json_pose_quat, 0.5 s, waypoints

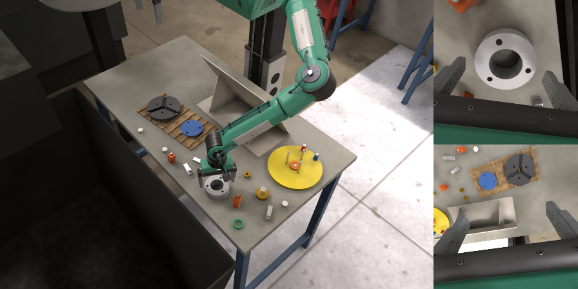R 501 5 1400, 0 0 -100, 0 -100 0, 110. L 559 423 921, 0 0 -100, 88 -48 0, 110. Base. Camera 1043 1001 2023, -42 -50 -76, -76 65 -1
{"right": {"position": [0.501, 0.005, 1.400], "rotation": [0.001, 1.000, 0.000, -0.001], "gripper": 0.110}, "left": {"position": [0.559, 0.423, 0.921], "rotation": [0.001, 0.861, 0.509, 0.000], "gripper": 0.110}, "base": [0.000, 0.000, 0.000]}

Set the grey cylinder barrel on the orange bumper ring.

{"left": {"position": [0.560, 0.423, 0.884]}}
